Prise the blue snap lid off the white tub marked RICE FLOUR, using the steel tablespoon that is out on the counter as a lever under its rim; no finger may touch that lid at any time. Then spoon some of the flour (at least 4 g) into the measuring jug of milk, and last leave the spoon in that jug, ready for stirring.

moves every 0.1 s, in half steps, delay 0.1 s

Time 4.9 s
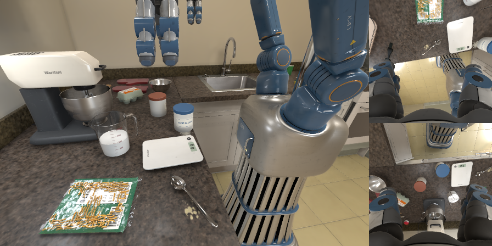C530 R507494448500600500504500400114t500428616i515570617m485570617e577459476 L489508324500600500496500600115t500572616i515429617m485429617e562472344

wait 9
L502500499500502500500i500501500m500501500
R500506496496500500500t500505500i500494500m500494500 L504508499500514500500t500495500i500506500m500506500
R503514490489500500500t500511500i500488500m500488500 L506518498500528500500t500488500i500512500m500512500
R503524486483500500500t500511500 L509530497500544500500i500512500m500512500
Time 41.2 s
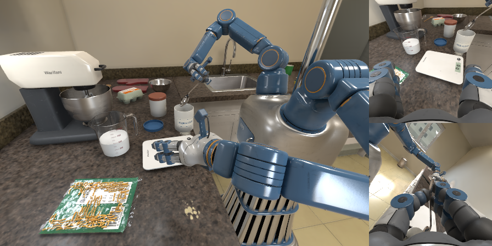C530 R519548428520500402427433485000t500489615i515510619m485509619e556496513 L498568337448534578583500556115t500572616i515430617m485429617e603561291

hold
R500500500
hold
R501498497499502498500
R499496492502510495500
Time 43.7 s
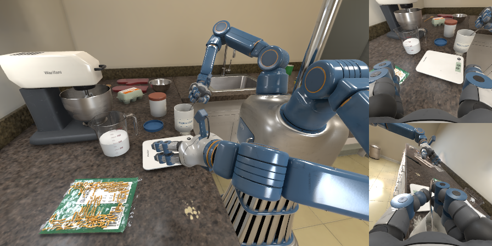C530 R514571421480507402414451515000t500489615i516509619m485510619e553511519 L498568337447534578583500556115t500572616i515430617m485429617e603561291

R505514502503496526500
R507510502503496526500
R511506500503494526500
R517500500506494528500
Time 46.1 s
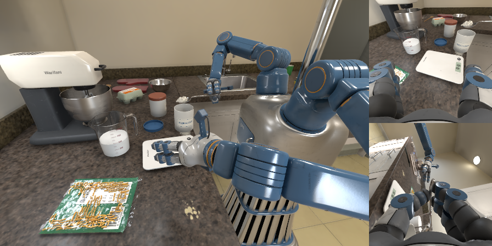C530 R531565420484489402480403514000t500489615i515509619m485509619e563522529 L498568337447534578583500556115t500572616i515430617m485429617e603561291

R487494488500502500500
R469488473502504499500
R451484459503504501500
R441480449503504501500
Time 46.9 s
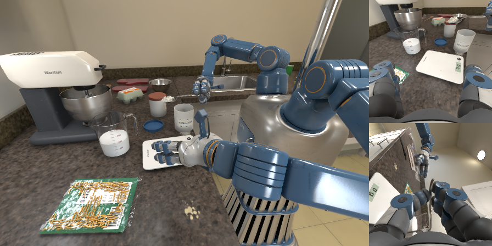C530 R511559404479492403480403512000t500489615i515509619m485509619e548527519 L498568337447534578583500556115t500572616i515430617m485429617e603561291

R432488444504508500500
R432492444504506500500
R432494444502506499500e453508443
R432496442504506499500e458506443
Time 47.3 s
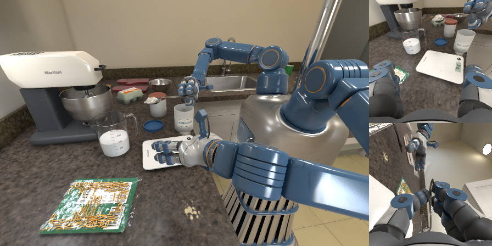C530 R496556391475495403480403511000t500489615i515509619m485509619e538530507 L498568337447534578583500556115t500572616i515430617m485429617e603561291

R432496442504508499500e461508442
R432496444504508499500e465508440
R432496444504506500500 Le502492499
R433496446504506499500
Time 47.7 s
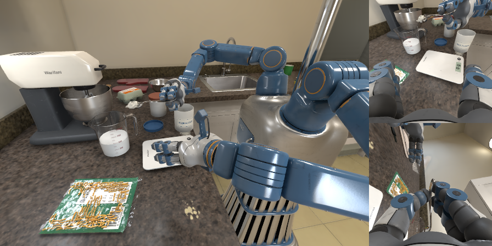C530 R481556378470498405479403509000t500489615i515509619m485509619e529530493 L498568337447534578583500556115t500572616i515430617m485429617e603561291

R436494453500510496500
R439492463498514488500
R446486475495518481500
R455484487491520476500e494504479
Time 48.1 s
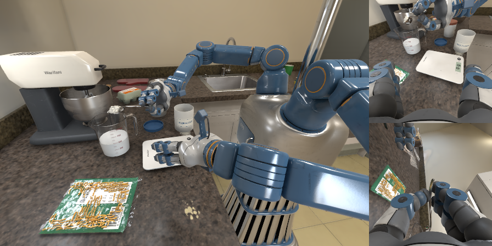C530 R468554368463499407473404512000t500489615i515509619m485510619e525533482 L498568337447534578583500556115t500572616i515430617m485429617e603561291

R457482493488520474500e493470469
R457480493488522474500e495438457
R457482493490522472500e499426451
R456482495490522472500e502432448
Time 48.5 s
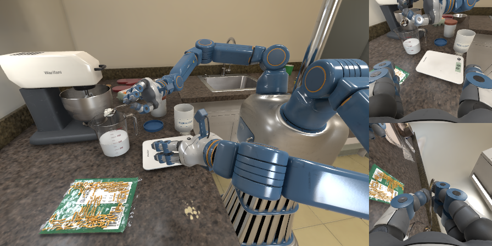C530 R458550366449501414457413525000t500489615i515509619m485509619e524523474 L498568337447534578583500556115t500572616i515430617m485429617e603561291

R457478494488522473500e505436445
R457482494488522473500e507446444
R457486499486522473500e508456448
R458492507484522474500e509464454
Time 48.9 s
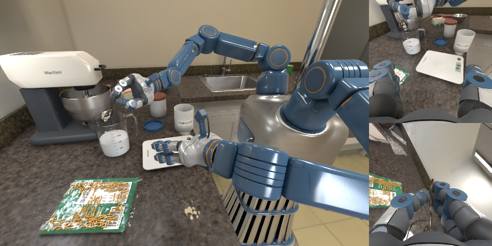C530 R448546364436506423444427540000t500489615i515509619m485510619e525511462 L498568337447534578583500556115t500572616i515430617m485429617e603561291

R458496513484520474500e508472459
R459498515482520475500e509478460
R459500515483520477500e509484460
R461500515483520477500e507488461
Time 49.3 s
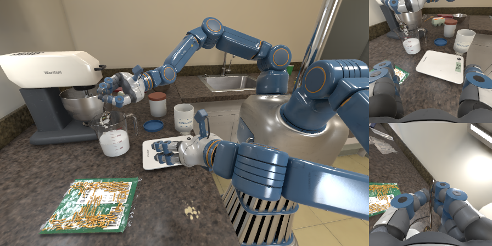C530 R438546367427510433439446558000t500489615i515509619m485510619e527507453 L498568337447534578583500556115t500572616i515430617m485429617e603561291

R461502516482520475500e506492464
R464506518484518474500e505496466
R472518517487512477500e501504478
R481528518489508476500
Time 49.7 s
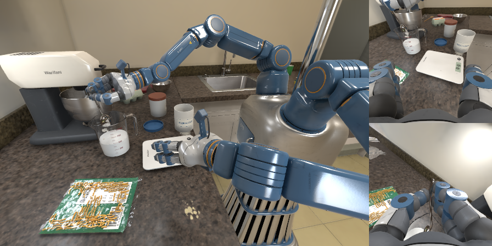C530 R430547371421517442440466572000t500489615i515509619m485510619e528507447 L498568337447534578583500556115t500572616i515430617m485429617e603561291

R484534521489506476500
R486536520490504478500e493520505
R487536518492502477500e493522505
R489538517491502476500e491526510
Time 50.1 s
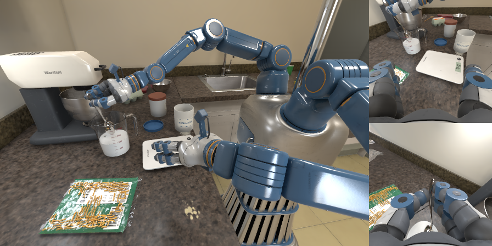C530 R426555375422526443438483577000t500489615i515509619m485510619e526511448 L498568337447534578583500556115t500572616i515430617m485429617e603561291

R490536519490504478500
R489532517491504482500
R493532511495502487500
R498530505498500494500
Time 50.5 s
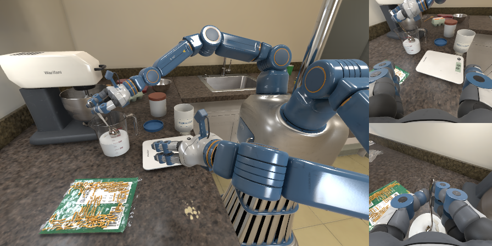C530 R423563378426534443439499579000t500489615i515509619m485510619e524518450 L498568337447534578583500556115t500572616i515430617m485429617e603561291

R501526502
R500524500
R500518500500500500500e499510492
R500514500
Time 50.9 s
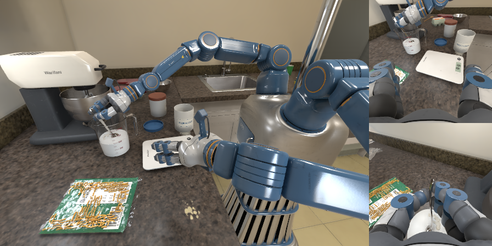C530 R423569379426535443439500579000t500489615i515509619m485510619e523522450 L498568337447534578583500556115t500572616i515430617m485429617e603561291

R502506499
hold
hold
hold
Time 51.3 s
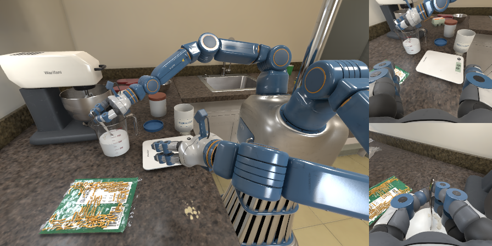C530 R423570379426535442439500579000t500489615i515509619m485510619e523522450 L498568337447534578583500556115t500572616i515430617m485429617e603561291

hold
Rt500511492i502485490m499486491
Rt500504497i501495497m500495497
Rt500499500i500501499m500501499
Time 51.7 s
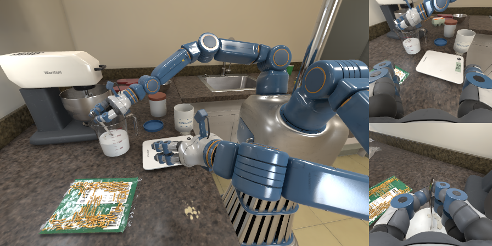C530 R423570379426535442439500579000t500489615i515509619m485510619e523522450 L498568337447534578583500556115t500572616i515430617m485429617e603561291

Rt500499500i500502497m500504499
Rt500498500i500503498m500503498
Rt500498500i500505500m500504500
Rt500494500i500507499m500508500
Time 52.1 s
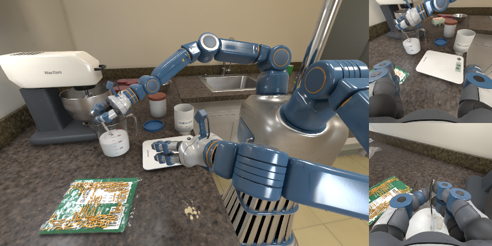C530 R423570379426535442439500579003t500487615i515512618m485513618e523522450 L498568337447534578583500556115t500572616i515430617m485429617e603561291

Rt500492500i500507499m500506499
Rt500493501i500505499
hold
hold
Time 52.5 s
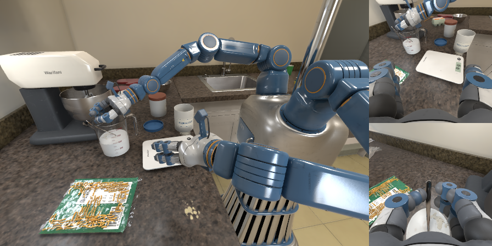C530 R423570379426535443439500579015t500480615i515518617m485518617e523522450 L498568337447534578583500556115t500572616i515430617m485429617e603561291

hold
hold
hold
hold
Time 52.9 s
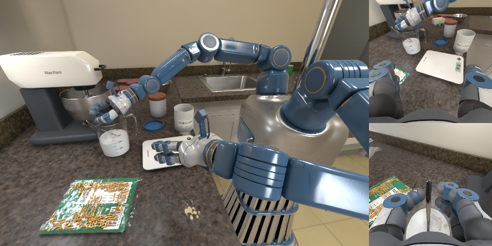C530 R423570379426535443439500579017t500479616i515519617m485519617e523522450 L498568337447534578583500556115t500572616i515430617m485429617e603561291

hold
hold
hold
R505488502
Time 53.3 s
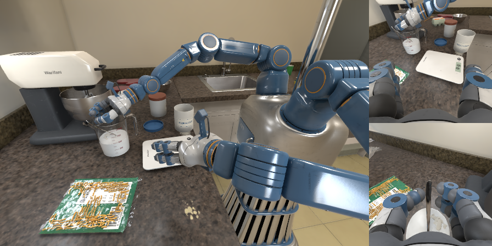C530 R423570379426535442439500579017t500479616i515519617m485519617e523522450 L498568337447534578583500556115t500572616i515430617m485429617e603561291

R509476507
R515462512
R523454515
R534446524e523420515
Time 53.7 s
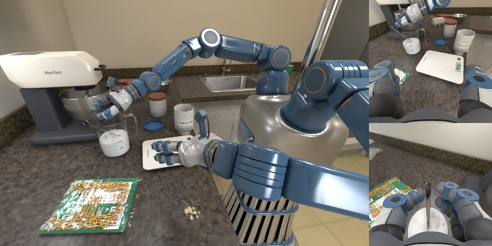C530 R426564381426535442439500579017t500479616i515519617m485519617e525512452 L498568337447534578583500556115t500572616i515430617m485429617e603561291

R544444533e534408517
R553440540
R557440545
R556442543
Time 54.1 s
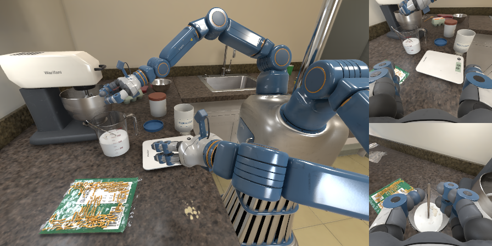C530 R436552388426535443439500579017t500479616i515519617m485519617e534492458 L498568337447534578583500556115t500572616i515430617m485429617e603561291

R551450539
R533466526
R517484511
R505496502
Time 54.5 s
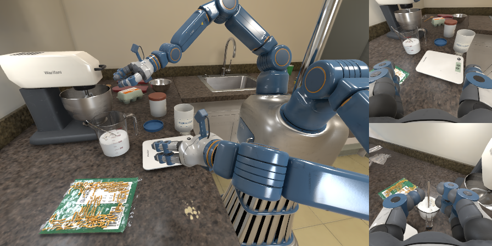C530 R445542396426535443439500579017t500479616i515519617m485519617e541483463 L498568337447534578583500556115t500572616i515430617m485429617e603561291

R500498500
hold
hold
hold
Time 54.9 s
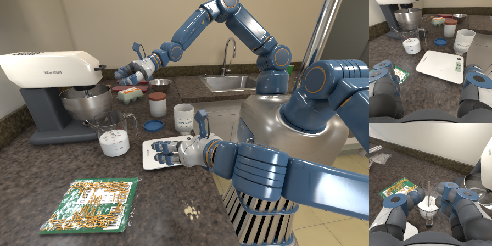C530 R445542396426535443439500579017t500479616i515519617m485519617e541483463 L498568337447534578583500556115t500572616i515430617m485429617e603561291

hold
hold
hold
hold
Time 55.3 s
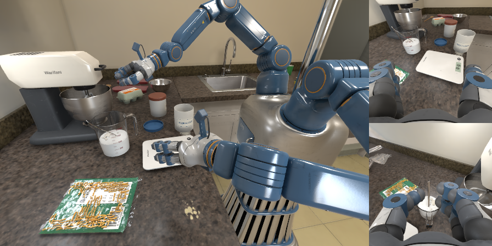C530 R445542396426535443439500579017t500479616i515519617m485519617e541483463 L498568337447534578583500556115t500572616i515430617m485429617e603561291

hold
hold
hold
hold
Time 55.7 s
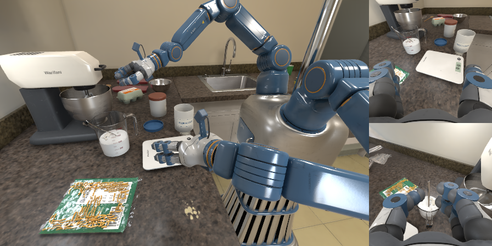C530 R445542396426535443439500579017t500479616i515519617m485519617e541483463 L498568337447534578583500556115t500572616i515430617m485429617e603561291

hold
hold
hold
hold
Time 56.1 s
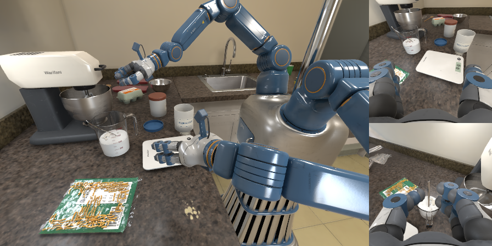C530 R445542396426535442439500579017t500479616i515519617m485519617e541483463 L498568337447534578583500556115t500572616i515430617m485429617e603561291

done
